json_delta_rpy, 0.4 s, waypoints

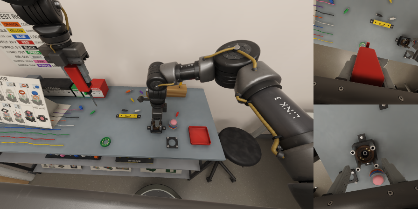R 493 31 969, 0 0 -100, 100 4 0, 70. L 460 313 1246, -1 0 -100, 4 -100 0, 42. Base. Camera 128 8 1518, 64 5 -76, 7 -100 0

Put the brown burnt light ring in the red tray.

{"right": {"position": {"x": -1.0, "y": 5.0, "z": -64.2}}, "left": {"position": {"x": -0.5, "y": -1.9, "z": 1.7}, "rotation": {"roll": 0.1, "pitch": 0.0, "yaw": 0.0}, "grip": 0.29}}
